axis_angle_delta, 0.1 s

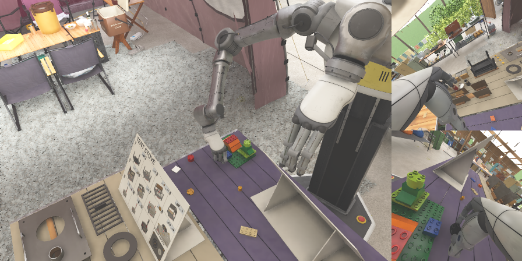R 391 -409 34, 1 1 -100, 39 92 1, 16, tips 16 28 122, 18 72 123, 7 48 70, -11 45 62. L 659 45 623, 0 0 -100, -100 0 0, 104, tips 9 10 133, 25 -112 135, 7 -113 135, -11 -113 131. Base. Camera 1090 192 1057, -51 -54 -67, -68 73 -7

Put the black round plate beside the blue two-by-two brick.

right position: -0.7 1.1 1.1; rotation: 0.01 0.01 1.00 9.5; gripper: 0.1; thumb: 0.0 0.5 -0.1; index: 0.1 -0.4 -0.1; middle: 0.0 0.0 0.0; ring: 0.0 0.0 0.0
left position: 0.1 0.0 0.0; rotation: -0.47 0.88 -0.05 0.1
base: 0.0 0.0 0.0
